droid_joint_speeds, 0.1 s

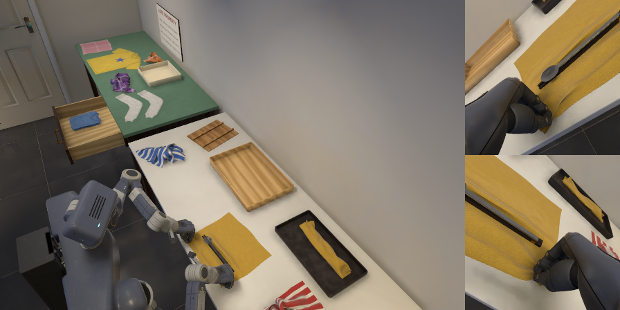R joints 55 45 -89 122 19 -89 50, 432 -131 816, 2 0 -100, 100 6 2, 0, tips 15 38 125, 21 50 125, 4 48 126, -12 47 122, -28 49 109. L joints 51 71 -107 129 27 -84 83, 391 129 816, 2 0 -100, -100 0 -2, 0, tips 15 -40 126, 21 -49 125, 4 -49 126, -13 -47 122, -28 -49 109. Torso joints 485. Base. Camera 108 -763 2159, 38 65 -66, 86 -50 0

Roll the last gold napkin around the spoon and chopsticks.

[0.00, 0.00, 0.00, 0.00, 0.00, 0.00, 0.00, 1.00, 0.000, 0.000, 0.000, 0.000, 0.000, 0.000, 0.000, 0.000, 0.000, 0.000, 0.000, 0.000, 0.000, 0.000, 0.000, 0.00, 0.00, 0.00, 0.00, 0.00, 0.00, 0.00, 1.00, 0.000, 0.000, 0.000, 0.000, 0.000, 0.000, 0.000, 0.000, 0.000, 0.000, 0.000, 0.000, 0.000, 0.000, 0.000, 0.000, 0.000, 0.000, 0.00]
